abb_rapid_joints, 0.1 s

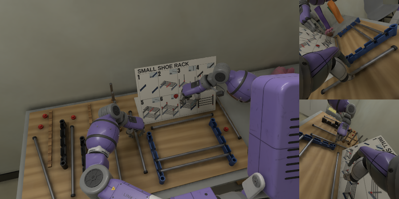R joints 107 27 -67 81 89 -70 -21, 583 -16 172, -1 0 -100, 34 94 -1, 16, tips 15 25 124, 15 68 126, 6 43 74, -10 41 66. L joints 98 53 -73 75 113 -75 -76, 537 247 62, 0 0 -100, 1 100 0, 12, tips 15 -28 124, 15 -67 126, 6 -43 74, -10 -40 66. Torso joints 389. Base. Camera 18 352 982, 60 -19 -77, -26 -96 3
T_ROB_R: MoveAbsJ [107.3,27.5,-67.4,80.8,89.3,-70.3,-21.1], vmax, fine, tool0;
T_ROB_R: g_MoveTo 15.6;
T_ROB_R: Set_thumb [15.3,25.2,124.2];
T_ROB_R: Set_index [15.2,68.1,125.7];
T_ROB_R: Set_middle [6.3,43.4,74.3];
T_ROB_R: Set_ring [-10.0,40.6,66.0];
T_ROB_L: MoveAbsJ [97.9,52.6,-72.6,74.6,113.2,-75.2,-75.9], vmax, fine, tool0;
T_ROB_L: g_MoveTo 12.3;
T_ROB_L: Set_thumb [15.3,-27.5,124.2];
T_ROB_L: Set_index [15.0,-66.6,125.6];
T_ROB_L: Set_middle [5.9,-43.0,73.5];
T_ROB_L: Set_ring [-10.0,-40.0,65.8];
Set_torso [389.4];
Set_base [0.0,0.0,0.0];

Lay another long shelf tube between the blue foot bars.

T_ROB_R: g_MoveTo 15.3;
T_ROB_R: Set_thumb [15.6,25.5,124.3];
T_ROB_R: Set_index [15.5,67.5,125.6];
T_ROB_R: Set_middle [6.1,44.0,74.5];
T_ROB_R: Set_ring [-10.0,40.6,66.1];
T_ROB_L: MoveAbsJ [95.9,51.9,-72.6,73.5,112.7,-73.9,-77.3], vmax, fine, tool0;
T_ROB_L: g_MoveTo 12.5;
T_ROB_L: Set_thumb [15.5,-28.1,124.3];
T_ROB_L: Set_index [14.8,-66.2,125.6];
T_ROB_L: Set_middle [5.7,-43.2,73.9];
T_ROB_L: Set_ring [-10.0,-40.0,65.9];
